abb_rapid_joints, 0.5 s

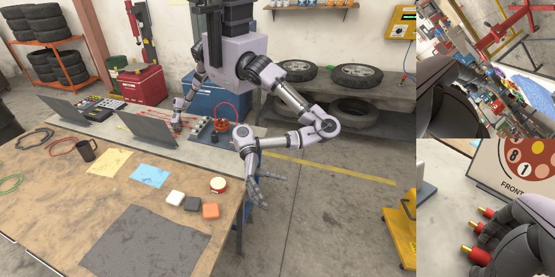R joints -32 40 50 -48 52 63, 150 -496 16, -5 20 -98, 87 49 6, 30, tips 15 24 124, 22 69 125, 5 69 125, -11 40 66, -27 38 59. L joints -27 62 131 -18 -101 0, 318 585 445, -25 95 -18, -93 -19 30, 96, tips 15 12 123, 26 -105 124, 5 -106 125, -16 -106 122, -40 -102 103. Torso joints 693. Base. Camera 704 855 1019, -41 -68 -61, -82 56 -8
T_ROB_R: MoveAbsJ [-31.8,40.3,49.8,-48.4,52.1,63.2], vmax, fine, tool0;
T_ROB_R: g_MoveTo 29.8;
T_ROB_R: Set_thumb [15.1,24.4,123.9];
T_ROB_R: Set_index [22.4,69.0,125.4];
T_ROB_R: Set_middle [5.0,69.3,125.5];
T_ROB_R: Set_ring [-11.3,40.1,66.2];
T_ROB_R: Set_little [-27.1,37.8,59.1];
T_ROB_L: MoveAbsJ [-26.9,61.9,130.8,-17.8,-100.8,-0.3], vmax, fine, tool0;
T_ROB_L: g_MoveTo 96.0;
T_ROB_L: Set_thumb [15.0,12.0,123.1];
T_ROB_L: Set_index [25.9,-105.4,124.4];
T_ROB_L: Set_middle [5.0,-106.2,125.3];
T_ROB_L: Set_ring [-16.1,-106.4,121.7];
T_ROB_L: Set_little [-39.7,-102.0,103.2];
Set_torso [692.9];
Set_base [0.0,0.0,0.0];

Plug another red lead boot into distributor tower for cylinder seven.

T_ROB_R: MoveAbsJ [-31.8,40.1,49.7,-49.0,51.9,63.5], vmax, fine, tool0;
T_ROB_R: g_MoveTo 1.6;
T_ROB_R: Set_thumb [15.0,31.7,124.7];
T_ROB_R: Set_index [21.0,57.8,125.5];
T_ROB_R: Set_middle [5.0,58.6,125.1];
T_ROB_R: Set_ring [-11.6,40.7,65.7];
T_ROB_R: Set_little [-27.5,38.2,58.9];
T_ROB_L: MoveAbsJ [-27.6,63.2,131.0,-17.0,-101.1,1.0], vmax, fine, tool0;
Set_base [-0.2,0.1,0.0];
